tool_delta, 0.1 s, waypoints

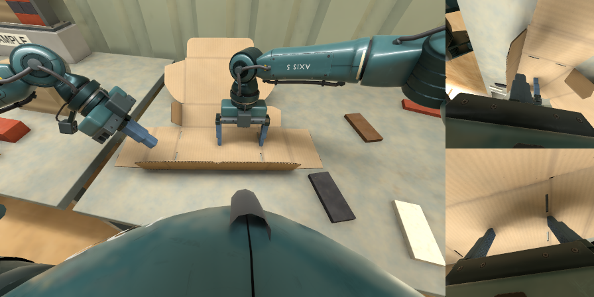R 52 391 345, 0 99 -17, 100 0 -2, 110. L -165 308 270, 62 78 -8, 4 8 100, 0. Base. Head 6 51. Camera 1257, 0 78 63, 100 0 0

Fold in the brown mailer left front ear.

R500500509500499500501 L521465497494472503500 B500500500 E502496
